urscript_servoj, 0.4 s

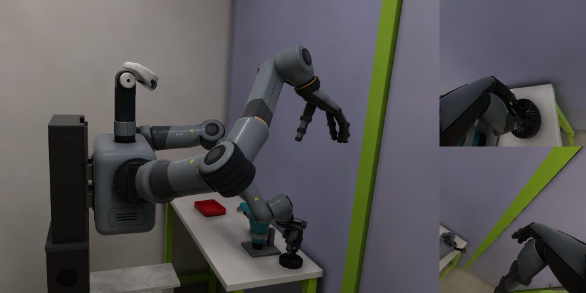R joints 90 85 -42 106 92 -98 44, 540 -276 524, 0 0 -100, 100 0 0, 96, tips 17 -13 122, 29 106 123, 6 107 125, -18 107 121. L joints 104 13 -122 77 81 -65 129, 643 -31 55, 1 1 -100, -79 -61 -1, 24, tips 16 -25 123, 25 -66 125, 6 -65 125, -14 -43 56. Torso joints 614. Base. Camera -50 -1192 717, 31 92 -22, 95 -31 6
servoj([1.5751, 1.4868, -0.7343, 1.8447, 1.6030, -1.7050, 0.7603]) # right
rq_move(0) # right
set_thumb([0.017, -0.013, 0.122]) # right
set_index([0.029, 0.106, 0.123]) # right
set_middle([0.006, 0.107, 0.125]) # right
set_ring([-0.018, 0.107, 0.121]) # right
servoj([1.8231, 0.2231, -2.1231, 1.3460, 1.4054, -1.1277, 2.2459]) # left
rq_move(192) # left
set_thumb([0.016, -0.025, 0.123]) # left
set_index([0.025, -0.066, 0.125]) # left
set_middle([0.006, -0.065, 0.125]) # left
set_ring([-0.014, -0.043, 0.056]) # left
set_torso([0.614])
set_base([0.000, 0.000, 0.0000])

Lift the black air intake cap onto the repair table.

servoj([1.8251, 0.2249, -2.1221, 1.3483, 1.4056, -1.1283, 2.2466]) # left
rq_move(173) # left
set_thumb([0.016, -0.021, 0.123]) # left
set_index([0.026, -0.071, 0.125]) # left
set_middle([0.006, -0.070, 0.125]) # left
set_ring([-0.014, -0.043, 0.057]) # left
set_base([0.000, 0.000, 0.0003])
